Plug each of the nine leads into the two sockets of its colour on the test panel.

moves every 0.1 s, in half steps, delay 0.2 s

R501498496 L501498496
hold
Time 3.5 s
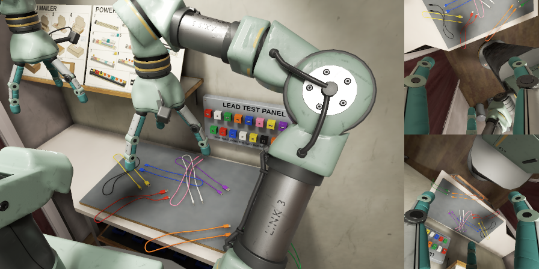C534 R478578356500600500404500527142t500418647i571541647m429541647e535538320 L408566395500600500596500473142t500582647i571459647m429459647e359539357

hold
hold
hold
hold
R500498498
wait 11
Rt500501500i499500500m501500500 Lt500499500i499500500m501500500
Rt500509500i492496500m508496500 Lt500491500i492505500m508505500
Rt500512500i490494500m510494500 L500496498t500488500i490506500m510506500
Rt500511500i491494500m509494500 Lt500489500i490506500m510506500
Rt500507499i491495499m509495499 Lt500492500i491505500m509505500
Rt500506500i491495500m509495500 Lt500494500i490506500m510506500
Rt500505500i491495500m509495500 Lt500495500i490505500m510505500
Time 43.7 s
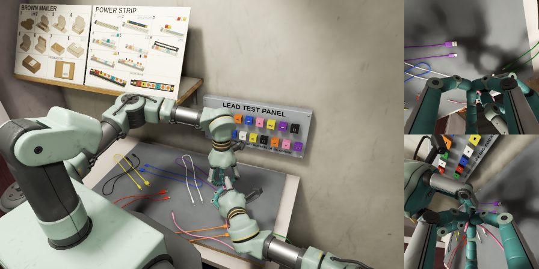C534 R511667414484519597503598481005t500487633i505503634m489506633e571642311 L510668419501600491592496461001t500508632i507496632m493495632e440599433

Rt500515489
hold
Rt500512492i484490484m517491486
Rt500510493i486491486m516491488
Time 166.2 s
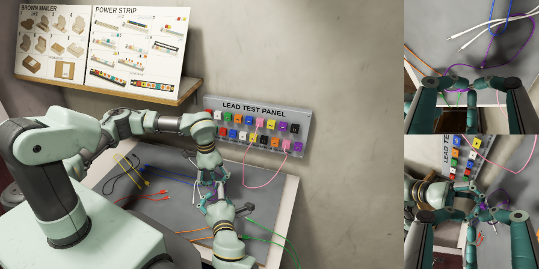C534 R503662405491507599483598492027t500479633i519511632m481511633e555672297 L502672425513599496488505599013t500513632i513493632m485492632e425615439

R498540561519504505500
R493538556512502503500 Lm503500498
R491530547 Lt500501500
R491520537
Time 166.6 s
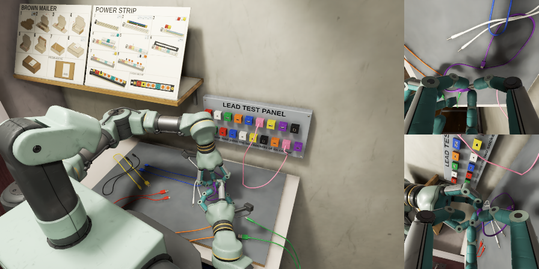C534 R504666412493496600480598502027t500479633i518511632m481511633e547680298 L502672425513599496488505599013t500513632i513494632m485492632e425615439

R494510527 Lm503501498
R495502519 Lt500499500m502501499
R497500512
hold
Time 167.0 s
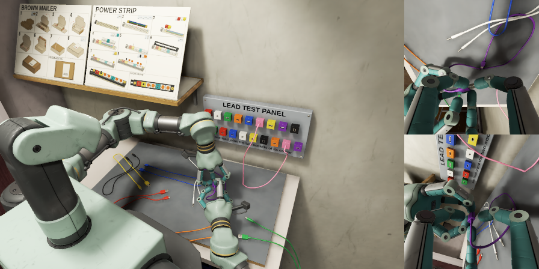C534 R503671420494493600479598506027t500479633i518511632m481511633e542684302 L502672425513599496488505599014t500514632i513494632m485492632e425615439

hold
Rt500504500i497498500m504498500 Li498500499
Rt500511500i490494500m510495500
Rt500504498i495497497m505497497 Lt500499499m503501498
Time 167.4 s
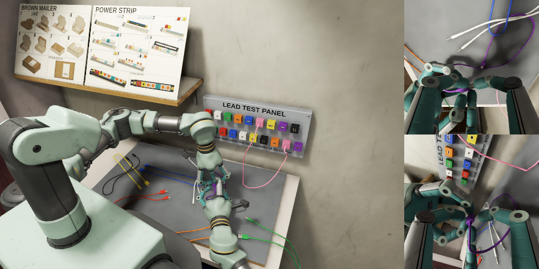C534 R503672422494493600479598506027t500479633i518511632m481511633e542684303 L502672425513599496488505599014t500513632i513494631m485492632e425615439

Rt500501500i498499500m502499500
Rt500501499i498499499m502499499
Rt500506497i492495496m508495496
Rt500511493i486492490m514492490
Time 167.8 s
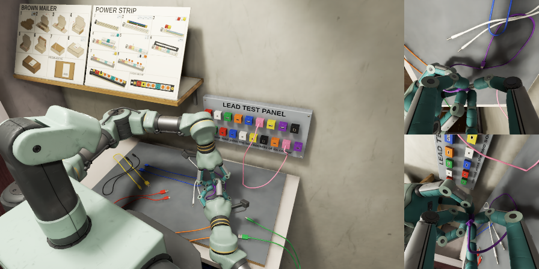C534 R503672422494493600479598506014t500485632i513508631m488507631e542684303 L502672425513599496488505599013t500513632i513494631m485492632e425615439

Ri487492490
Rt500510493m509492492
Rt500512492i488492490m509490491 Li496500499
Rt500514491i486492489m511489490
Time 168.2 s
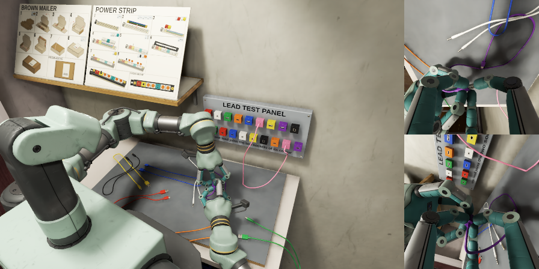C534 R503672422494493600479598506005t500487632i508505630m495507629e542684303 L502672425513599496488505599013t500513631i513494631m486492632e425615439

Rt500515489i484491487m512488488 Li495501498m503501498
Rt500516489i483491487m512488488 Lm503501499
Ri484492487
Rt500514491i485493489m510488490 Li495500498m502500499
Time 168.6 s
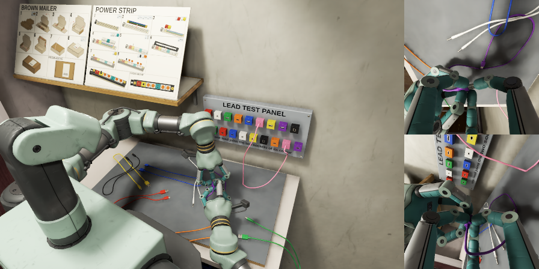C534 R503672422494493600479598506004t500488632i508504629m497507629e542684303 L502672425513599496488505599013t500513631i514494632m486493631e425615439

R496496499t500513492i486494491m507489492 Lm502501499
Rt500511493i488496493m505490494 Li494499498
Rt500509494i490497495m503491495
Rt500507496i493499497m501492498
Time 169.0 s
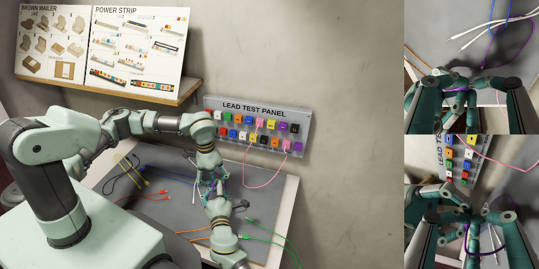C534 R503672422494493600479598506002t500489632i508502629m499508629e542684303 L502672425513599496488505599013t500513631i514495632m487493631e425615439

Rt500506497i495500498m499493499
Rt500505498i496501499m498494500
Rt500504497i497502499m497494500 Li494498498
Rt500504498i498502500m497495501
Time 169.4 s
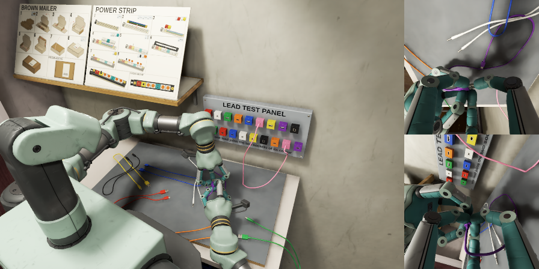C534 R503672422494493600479598506003t500489633i508501631m498508630e542684303 L502672425513599496488505599013t500513631i514495631m486493631e425615439

Rt500503498m497495500 Lm503501498
Rm498495500
Rt500503499i499500500m499497500
Rt500500499i502502500m497499500 Li495497499
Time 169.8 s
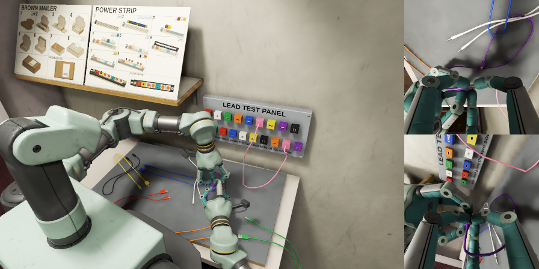C534 R503672422494493600479598506004t500489633i508504632m495508632e542684303 L502672425513599496488505599012t500513631i513495631m487493631e425615439

Rt500494499i506505500m492501500 Lm503501498
Rt500491500i509506501m489503501
Rt500491500i509505501m489502501 Li498500500m502501499
Rt500495500m494501500 Li498501499m503501498
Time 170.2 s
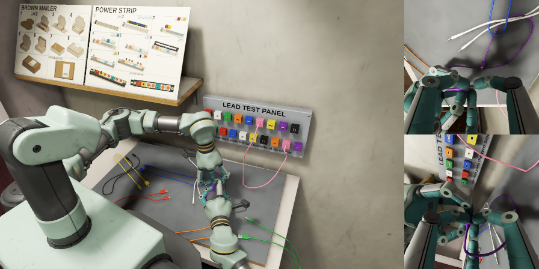C534 R503672422494493600479598506008t500487633i510506632m492508632e542684303 L502672425513599496488505599012t500513631i512494631m486492632e425615439

Rt500499500i502501500
hold
hold
R499496494
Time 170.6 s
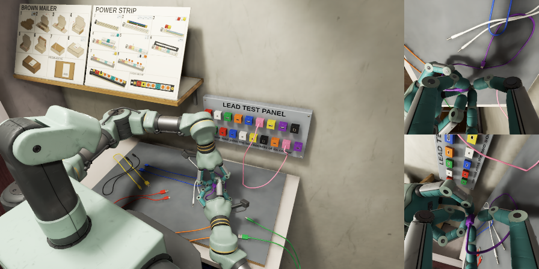C534 R503672422494493600479598506026t500479633i518510633m482510632e542684303 L502672425513599496488505599012t500512631i512494631m485493632e425615439

R501496488
R502490476
R504484464
R503476451
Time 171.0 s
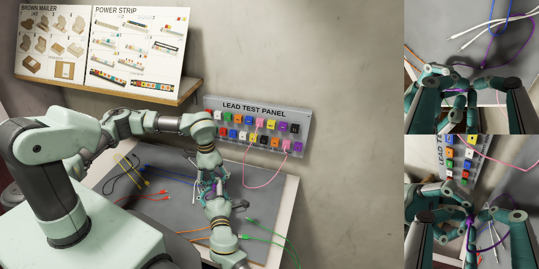C534 R503672421494493600479598506026t500479633i518510633m482510632e542684303 L502672425513599496488505599012t500513631i512494631m485493632e425615439

R501474441
R497476434
R491480430
R490484438 Li499500500m502500499
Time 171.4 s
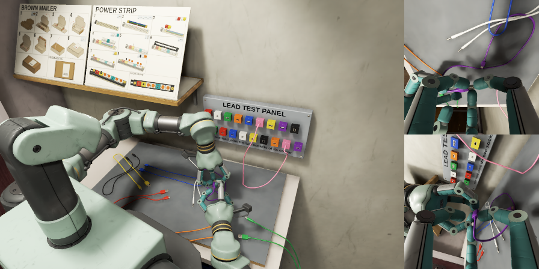C534 R503669414494493600479598506026t500479633i518510633m482510632e545682298 L502672425513599496488505599012t500512631i512494631m485493632e425615439

R490490453
R493492470
R495496485
hold
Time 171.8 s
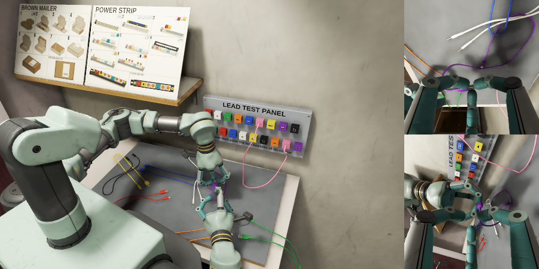C534 R503667405494493600479598506026t500479633i518510633m482510632e546681290 L502672425513599496488505599012t500512631i512494631m486493632e425615439

hold
hold
R498496510500506500500
R497498520500514500500
R496498536498526500500
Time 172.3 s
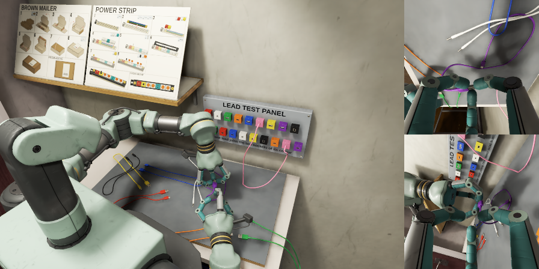C534 R502666403494493600479598506026t500479633i518510633m482510632e546682288 L502672425513599496488505599012t500512631i512494631m486493632e425615439

R493500548496532499500
R492504554494534499500e433540575
R494510554494528499500e439532570
R497518551496520499500e454520557
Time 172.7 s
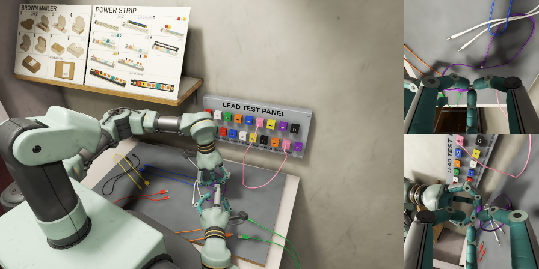C534 R502667408504493600480598507026t500479633i518510633m482510632e540686294 L502672425513599496488505599012t500512631i512494631m486493632e425615439

R500522545e470510542
R501518539e485502531
R501512531e492498525
R501506523
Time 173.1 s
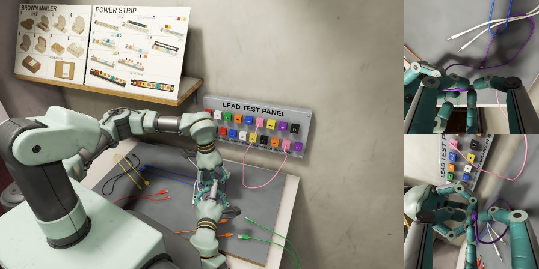C534 R502670417518496598481598507026t500479633i518510633m482510632e531690304 L502672425513599496488505599012t500512631i512494631m486493632e425615439

R501502515
R500500508m499500501
hold
Rm499500501
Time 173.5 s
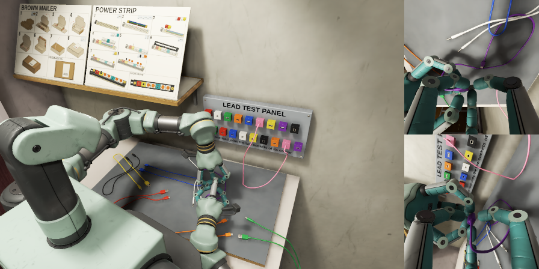C534 R502671421518496598481598508026t500479633i518510633m482510632e530690307 L502672425513599496488505599012t500512631i512495631m486492632e425615439

Rt500505500i496498500m503498501
Rt500508500i493496500m507496500
Rt500504498i494497497m506496497 Li499499500
Rt500501500i497499500m503497499
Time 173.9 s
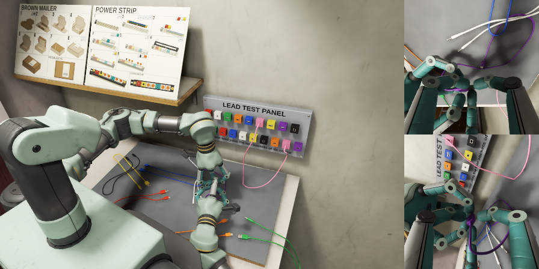C534 R502671422518496598481598507022t500482633i516509633m483510633e530690307 L502672425513599496488505599012t500512631i512495631m486492632e425615439

Rt500503500i500500501m504497500
Rt500503501i501500501 Lt500501500
Rt500504500
Rt500503497i493496495m504497496
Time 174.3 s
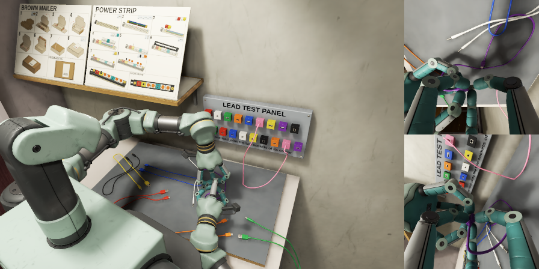C534 R502671422518496598481598507013t500486632i513508633m489507632e530690307 L502672425513599496488505599012t500512631i512495631m486492632e425615439

Rt500506494i487493491m509493492
Rt500509492i485491488m513491488 Lt500499500
Ri486492490 Li498500499m502501498
Lm503502498
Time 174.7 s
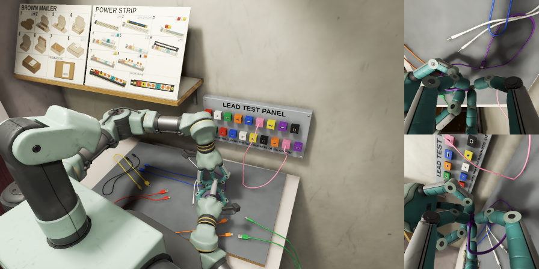C534 R502672422518496598481598507009t500487632i512507632m490506632e530690307 L502672425513599496488505599013t500513631i512495631m486492632e425615439

Ri486492489m514492488 Lt500498500i497501499m504502498
Rt500510493i485492489
Ri485491488m515491487 Lt500499500i497500500
Rm515491486 Li498499500m503501499
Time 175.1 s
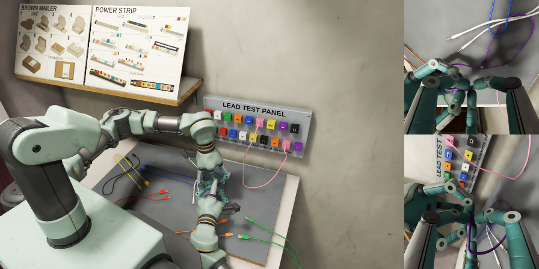C534 R502671422518496598481598507009t500488632i512507632m490506632e530690307 L502672425513599496488505599011t500512631i512495631m486492632e425615439

Rt500511492i484491488
Ri484491487m516490485 Li499500500m501501499
Ri483491487 Li500501500m500500499
Rt500512491i483490486m517490484 Lt500502500i501499500m499499500
Lt500503500i503498500m497498500
Lt500505500i504497500m496498500
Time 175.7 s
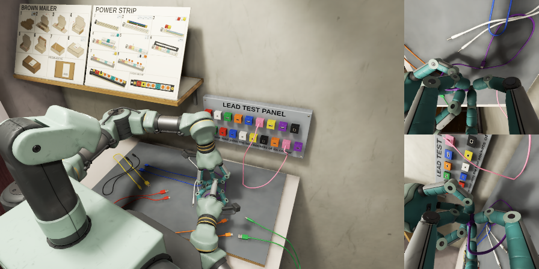C534 R502671422518496598481598507009t500488632i512507632m490506632e530690307 L502672425513599496488505599011t500511631i511495631m485492632e425615439

Ri482490485m518489483 L499498498t500507500i506496500m495497500
Rt500513491i481490485 Lt500506501i507495502m498499500
Rt500513490m518489482 Lt500505501i507494503
Ri481490484 Li506493503
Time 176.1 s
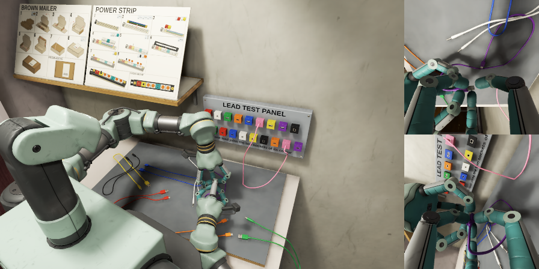C534 R502671422518496598481598507009t500488632i512506632m490507632e530690307 L502672425513599496488505599018t500516631i514494630m483490632e425615439

Li506493504
L499496498i506492504
L498490501i506492504
L496484507i506492504
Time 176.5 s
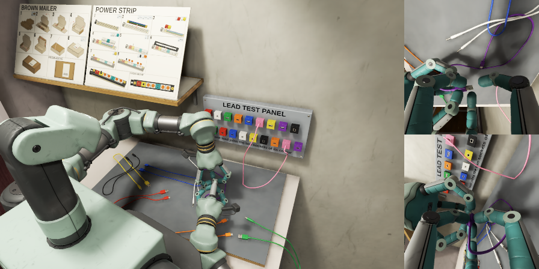C534 R502671421517496598481598507009t500488632i512506632m490507632e530690307 L502672425514599497488505599026t500522632i517492631m481489632e425615439

L492476515i506492504
R506492501500500498500 L476470523
R512488501499502496500 L452470530i499501499
R531476501498504491500 L421472529i496505498
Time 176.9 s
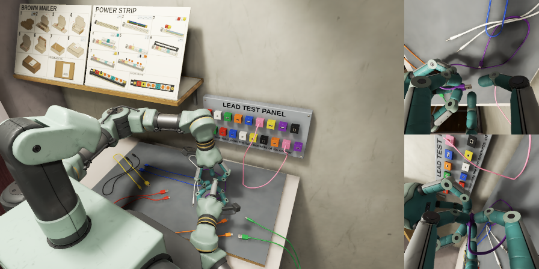C534 R502671422518496598481598507009t500488632i512506632m490507632e530690307 L502670427513599496488505599031t500522632i522485634m481489632e425614439

R553460502496506489500 L399476522501500504500
R575444503495508485500 L383478510502500511500
R594432503494510480500 L374480494504500517500
R606426504493512478500 L382484485505500522500
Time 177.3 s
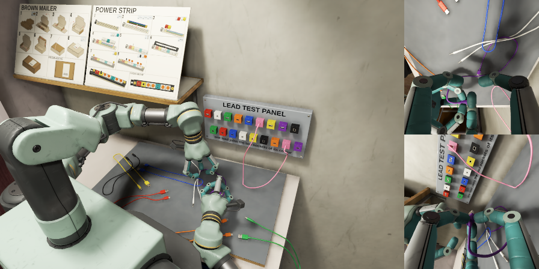C534 R508668422520496598486599507009t500488632i512506632m490507632e533688308 L490666432513599497488505599029t500522632i520488633m481489632e415611442

R612422505491514475500 L404486482506500520500
R612420505491514477500 L434490485
R614418506491514477500 L463494491502500509500
R612420505491512477500
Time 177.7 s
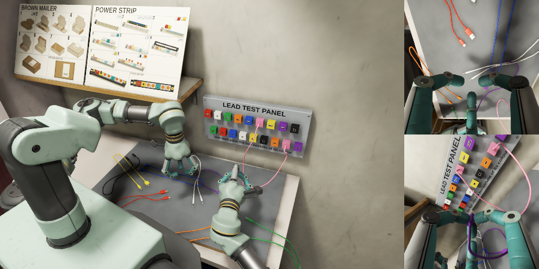C534 R524657423525497597498600503009t500488632i512506632m490507632e545679310 L472664430503600499488501599028t500522632i520488633m481489632e402607443

R611422509491512477500
R605428518490512479500i480491484m519488481
R595436532491510484500
R583452550494508488500t500515490i479489483m519488483 L499496498
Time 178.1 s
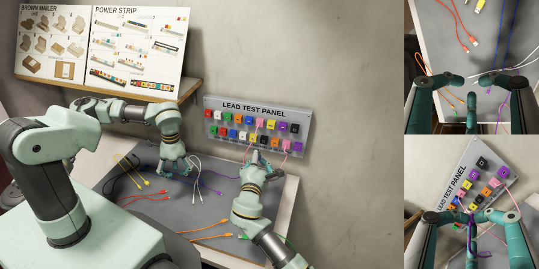C534 R543645425532499595511599498009t500488632i512506632m490507632e557667311 L469663429500600500488500599028t500522632i520488633m481489632e400606443

R569466567t500513491i481490485m517489485
R553480574499502496500t500510493i485491488m514491488
R539486571t500511493i484491488
R526492555t500512492i483490487m516490487 L499498498
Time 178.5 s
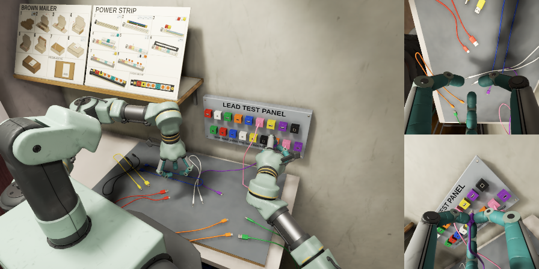C534 R556637433535500593517598494009t500488632i512506632m490507632e563656315 L469663429500600500488500599028t500522632i520488633m481489632e400605443

R518494537t500513491i482490485m517489485
R510496521
hold
hold
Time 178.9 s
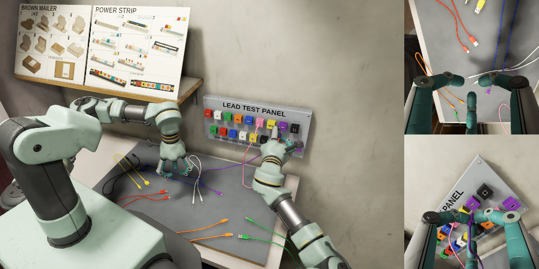C534 R561637442535499594518598494009t500488632i512506633m490506633e562653322 L469663429500600500488500599028t500522632i520488633m481489632e400605443

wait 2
R501498504500500502500
R506498512499498504500
R511498523497498505500
R516498528496498507500
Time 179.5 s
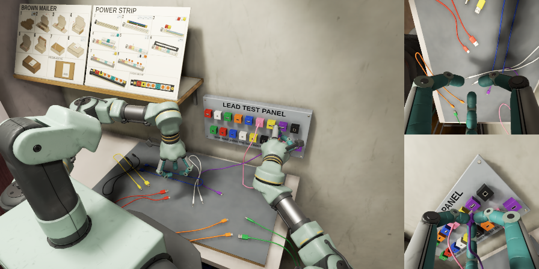C534 R561637443535499593518598494009t500488632i512506633m490506633e562652323 L469663429500600500488500599028t500522632i520488633m481489632e400605443

R514498528
R512498521
R509498516
R507496514
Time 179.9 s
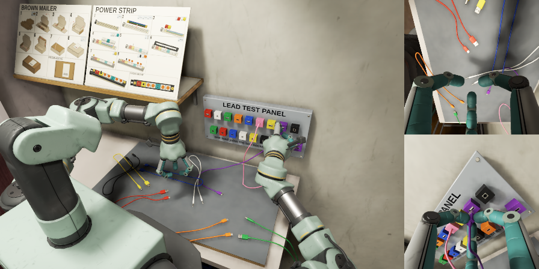C534 R563637448534502594514599493009t500488632i512506632m490506633e562650326 L469663429500600500488500599028t500522632i520488633m481489632e400605443

R507496514
R505496513
hold
hold
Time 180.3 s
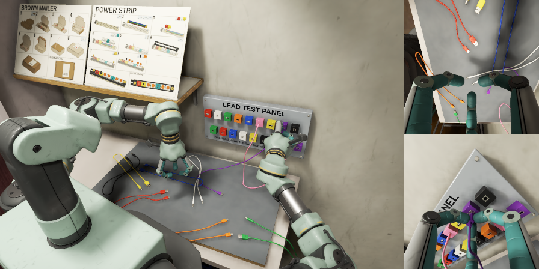C534 R564637450534503594514599492009t500488632i512506632m490506633e562649328 L469663429500600500488500599028t500522632i520488633m481489632e400605443

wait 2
R501496502t500512492i483491487m516490486
R500496500t500506495i490495493m509494492
Rt500500499i498500499m500499498
R499496498t500497501i502502501m497501500
